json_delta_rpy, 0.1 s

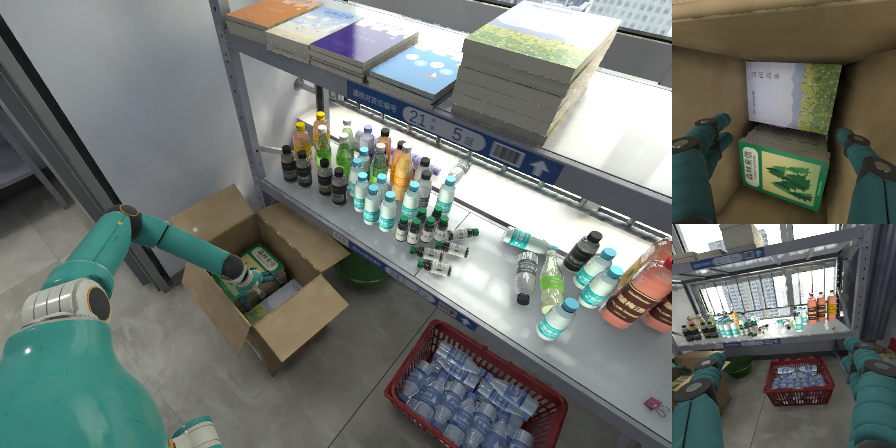R 331 -387 768, 91 41 -7, 40 -91 -8, 126, tips 0 -75 146, 12 74 147, -12 74 147. L 452 440 401, 28 8 -96, -94 -19 -29, 116, tips 0 68 146, 12 -66 147, -12 -66 147. Base. Camera 352 -263 1477, 33 58 -74, 86 -51 -2

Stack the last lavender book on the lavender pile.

{"left": {"position": {"x": 0.7, "y": -0.2, "z": -21.4}, "rotation": {"roll": -0.1, "pitch": 0.3, "yaw": 0.1}}}
